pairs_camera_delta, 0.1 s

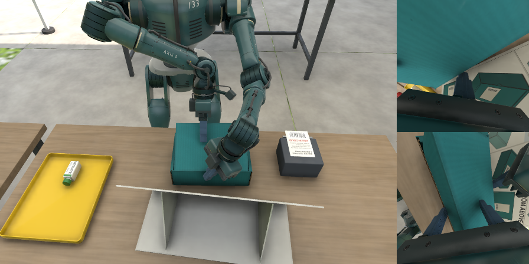R 18 3 843, 1 92 39, -5 39 -92, 75. L 29 133 778, -39 62 68, 47 77 -44, 0. Base. Camera 731, -3 -69 -72

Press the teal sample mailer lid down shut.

R: position x=+0 y=-3 z=+9 rotation rx=+6.5 ry=+0.1 rz=-0.3 grip=+7 | L: position x=+0 y=+0 z=+1 rotation rx=+0.3 ry=+0.2 rz=+0.1 grip=+1 | base forward=+0 left=+0 turn_left=+0.0
